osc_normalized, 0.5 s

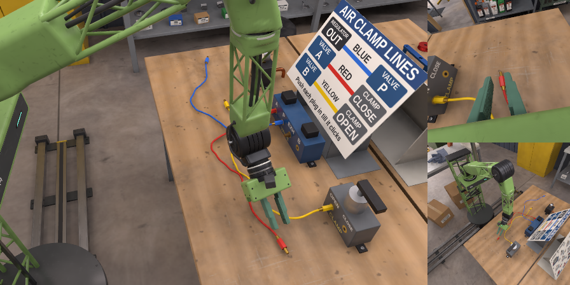R 808 -157 71, 24 -74 -63, -95 -30 -1, 23. Base. Camera 567 -602 886, 10 68 -73, 99 -15 0

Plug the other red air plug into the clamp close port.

[0.040, -0.086, -0.268, 0.015, 0.013, -0.038, 0.55, 0.000, 0.000, 0.000]
